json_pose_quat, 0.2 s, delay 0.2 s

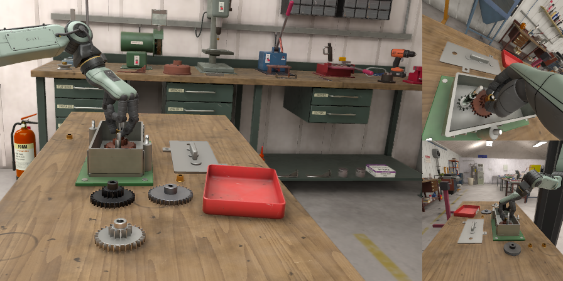R 423 -363 79, 0 0 -100, -21 -98 0, 15, tips 20 37 149, 31 71 151, 8 71 150, -13 49 80. Base. Camera -639 -775 364, 95 15 -26, 17 -98 6
{"arm": {"position": [0.423, -0.363, 0.079], "rotation": [0.002, -0.995, 0.105, 0.000], "gripper": 0.015, "thumb": [0.020, 0.037, 0.149], "index": [0.031, 0.071, 0.151], "middle": [0.008, 0.071, 0.150], "ring": [-0.013, 0.049, 0.080]}, "base": [0.000, 0.000, 0.000]}

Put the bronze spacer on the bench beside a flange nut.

{"arm": {"position": [0.423, -0.362, 0.079], "gripper": 0.000, "thumb": [0.021, 0.044, 0.147], "index": [0.030, 0.067, 0.149], "middle": [0.008, 0.068, 0.149], "ring": [-0.013, 0.049, 0.076]}}
